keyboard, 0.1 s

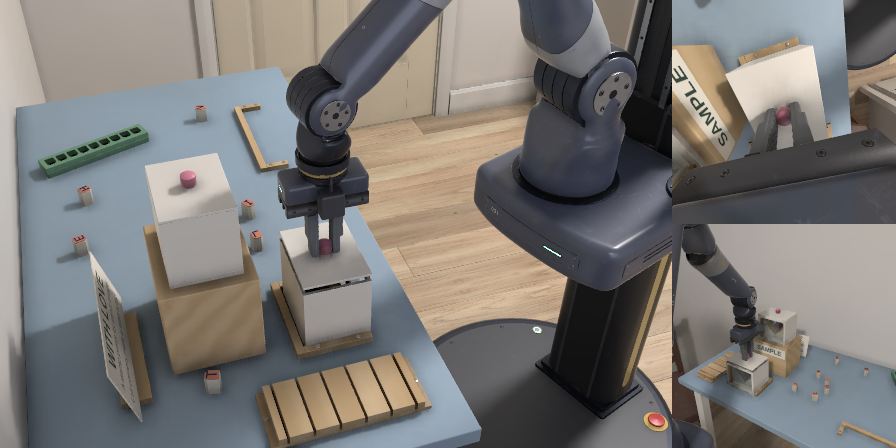R -22 731 869, 0 100 -1, 95 1 30, 19. Camera 862, 0 62 78, 100 1 0

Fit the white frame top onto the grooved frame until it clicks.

> d1 f5 w1 x19
